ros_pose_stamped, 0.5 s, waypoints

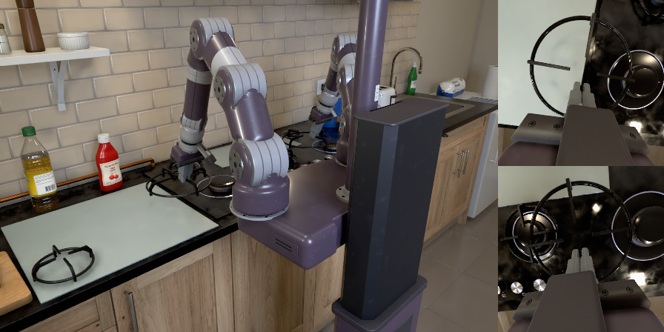R 505 -525 1023, 37 1 -93, 1 -100 0, 6. L 501 113 1024, 37 0 -93, 0 -100 0, 6. Base. Camera -500 700 1523, 70 -60 -38, -66 -75 -2
right_pose: {position: {x: 0.5053, y: -0.5251, z: 1.0232}, orientation: {x: -0.982, y: -0.006, z: -0.187, w: 0.002}}
right_gripper: {position: 0.0057}
left_pose: {position: {x: 0.5013, y: 0.1132, z: 1.0236}, orientation: {x: 0.982, y: 0.002, z: 0.191, w: 0.002}}
left_gripper: {position: 0.0057}
base: {forward: 0.0000, left: 0.0000, turn_left: 0.000}

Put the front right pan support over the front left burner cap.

right_pose: {position: {x: 0.5043, y: -0.5262, z: 1.0254}, orientation: {x: -0.982, y: -0.006, z: -0.191, w: 0.002}}
right_gripper: {position: 0.0000}
left_pose: {position: {x: 0.5008, y: 0.1123, z: 1.0268}, orientation: {x: 0.980, y: 0.002, z: 0.197, w: 0.002}}
left_gripper: {position: 0.0000}
base: {forward: 0.0009, left: -0.1252, turn_left: -0.010}
